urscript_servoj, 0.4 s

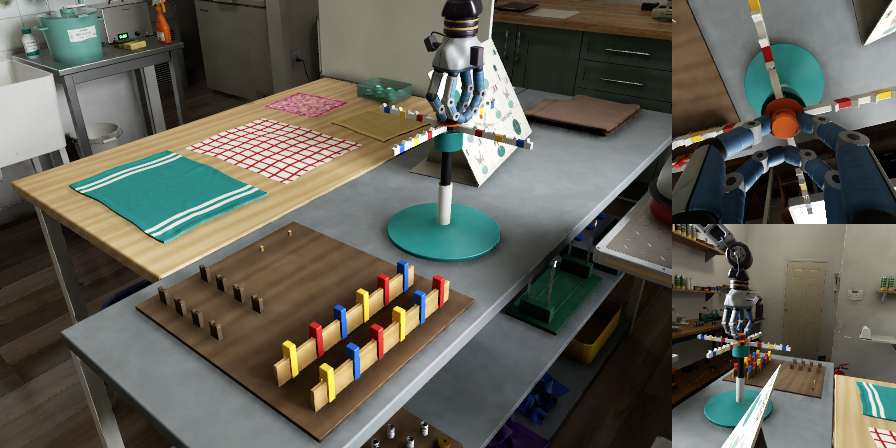R joints -19 13 119 1 49 122, 639 142 1126, -1 1 -100, -25 -97 0, 19, tips 17 -17 146, 18 18 146, -18 4 142, -18 -5 141. Torso joints 511. Base. Camera 80 1076 1499, 60 -63 -49, -74 -67 -4
servoj([-0.3254, 0.2210, 2.0744, 0.0118, 0.8553, 2.1374])
rq_move(216)
set_thumb([0.017, -0.017, 0.146])
set_index([0.018, 0.018, 0.146])
set_middle([-0.018, 0.004, 0.142])
set_ring([-0.018, -0.005, 0.141])
set_torso([0.511])
set_base([0.000, 0.000, 0.0000])

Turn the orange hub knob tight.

servoj([-0.3282, 0.2217, 2.0719, 0.0131, 0.8556, 2.2625])
rq_move(246)
set_thumb([0.018, 0.016, 0.126])
set_index([0.018, -0.029, 0.114])
set_middle([-0.018, -0.028, 0.117])
set_ring([-0.018, 0.028, 0.118])
set_base([0.000, 0.000, 0.0002])
